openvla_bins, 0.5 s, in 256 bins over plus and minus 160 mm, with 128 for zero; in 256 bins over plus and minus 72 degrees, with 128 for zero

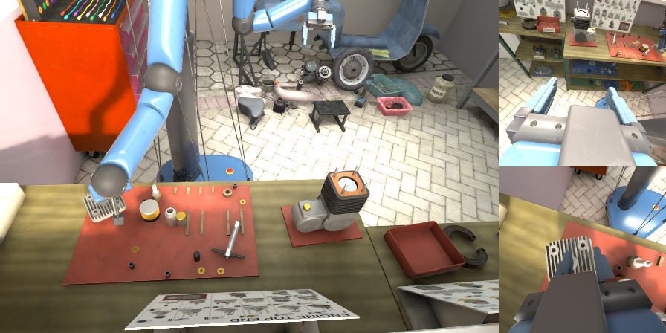R -405 74 874, -40 19 90, 82 -37 44, 41. L 259 -460 1134, -8 98 -18, -100 -8 -3, 94. Base. Camera 803, 8 -68 -72

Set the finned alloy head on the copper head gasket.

161 128 99 131 103 102 84 128 128 128 128 128 128 255 128 128 128
